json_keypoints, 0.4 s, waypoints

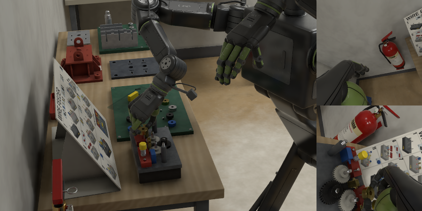R 472 -155 956, 7 -28 -96, 97 26 0, 13, tips 17 27 106, 17 66 108, 7 45 62, -10 42 56, -22 42 51. L 403 211 1278, 0 0 -100, -100 0 0, 96, tips 15 12 123, 21 -106 124, 4 -106 125, -13 -107 122, -28 -104 102. Base. Camera 1109 1028 1766, -45 -76 -47, -85 53 -4
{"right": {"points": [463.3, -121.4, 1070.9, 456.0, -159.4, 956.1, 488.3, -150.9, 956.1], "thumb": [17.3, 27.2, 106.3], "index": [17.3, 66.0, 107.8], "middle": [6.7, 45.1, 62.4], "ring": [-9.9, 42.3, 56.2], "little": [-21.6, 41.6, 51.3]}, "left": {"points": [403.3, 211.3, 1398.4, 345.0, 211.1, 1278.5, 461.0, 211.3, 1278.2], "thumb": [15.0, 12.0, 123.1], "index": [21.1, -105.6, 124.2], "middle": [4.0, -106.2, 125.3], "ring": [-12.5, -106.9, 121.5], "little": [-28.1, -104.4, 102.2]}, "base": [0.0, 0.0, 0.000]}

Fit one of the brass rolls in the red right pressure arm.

{"right": {"points": [464.1, -122.7, 1054.4, 463.2, -159.0, 939.6, 482.6, -153.9, 939.6], "thumb": [17.9, 32.0, 105.0], "index": [18.3, 59.0, 104.8], "middle": [6.7, 45.2, 62.3], "ring": [-10.4, 41.8, 56.7], "little": [-21.2, 41.6, 51.3]}}
